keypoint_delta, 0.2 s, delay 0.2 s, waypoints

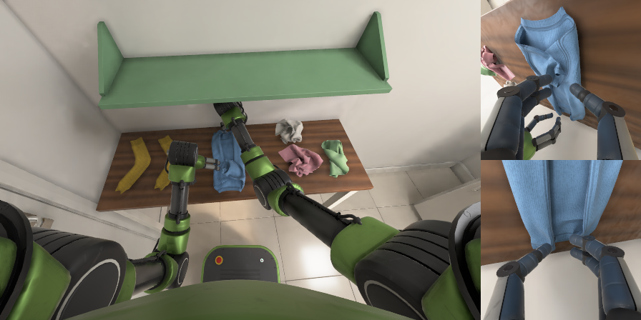R -49 678 589, -29 92 26, -95 -23 -23, 27, tips 0 -22 145, 12 21 147, -12 21 146. L -119 662 373, 50 82 28, -87 45 21, 26, tips 0 22 145, 12 -21 147, -12 -21 147. Base. Camera 1541, 0 85 52, 100 0 0

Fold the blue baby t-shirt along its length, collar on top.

R501493495494498502503501502t500500500i500500500m500500500 L497490499490504504499503500t500500500i500499500m500501500
